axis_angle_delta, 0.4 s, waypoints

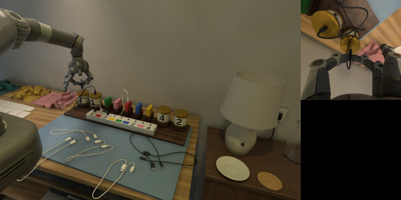R 792 353 178, 18 16 -97, -65 76 0, 3, tips 0 -15 159, 30 94 177, 0 11 161, -30 94 177. Base. Camera -74 -423 627, 84 30 -45, 36 -93 4

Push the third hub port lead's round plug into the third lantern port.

position: -0.1 0.0 -0.3; rotation: 0.37 -0.48 0.80 0.1; gripper: 0.0; thumb: 0.0 0.6 -0.4; index: 0.0 0.0 -0.1; middle: 0.0 -0.9 -0.5; ring: 0.0 -0.1 0.0
base: 0.0 0.0 0.0
